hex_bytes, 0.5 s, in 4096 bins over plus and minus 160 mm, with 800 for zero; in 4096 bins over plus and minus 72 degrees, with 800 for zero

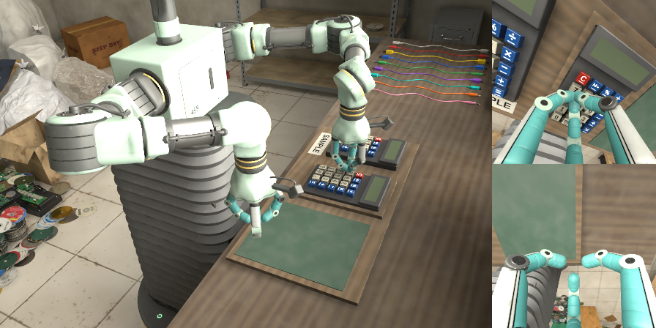R -25 624 679, 0 100 0, -86 0 -52, 26, tips 0 -21 132, 19 11 132, -18 10 133. L 215 680 944, 0 100 0, 55 0 -84, 0, tips 0 7 146, 5 -2 146, -5 -2 146. Base. Camera 744, -4 57 82, 100 8 0

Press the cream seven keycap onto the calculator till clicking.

7F68047FA800800800CFD8008008008008008008008008008027EF83F800800800EB180089F8678B379F8B67537A28CA800800800
